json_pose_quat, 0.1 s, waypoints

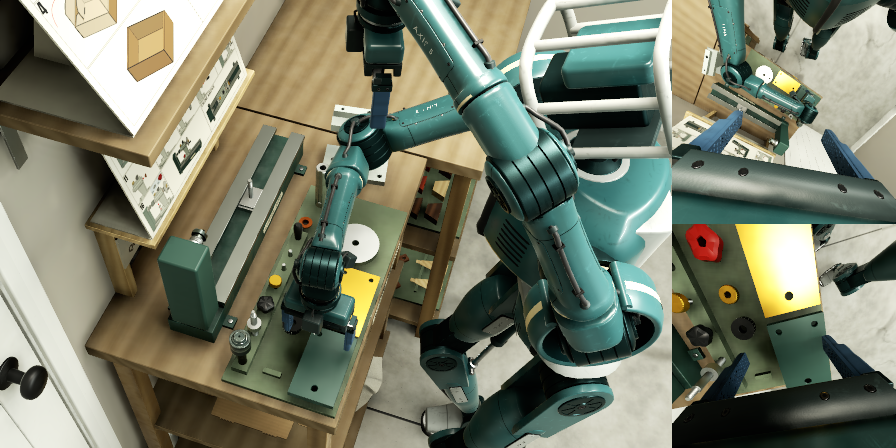R 420 66 75, 0 1 -100, -93 36 0, 102. L 349 -48 563, 0 0 -100, 0 100 0, 110. Base. Camera 456 743 1324, -5 -59 -80, -100 3 4
{"right": {"position": [0.420, 0.066, 0.075], "rotation": [0.003, -0.564, 0.826, 0.003], "gripper": 0.102}, "left": {"position": [0.349, -0.048, 0.563], "rotation": [0.000, 0.000, 1.000, 0.000], "gripper": 0.110}, "base": [0.000, 0.000, 0.000]}

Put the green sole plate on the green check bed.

{"right": {"position": [0.415, 0.102, 0.070], "rotation": [0.010, -0.556, 0.831, 0.008]}}
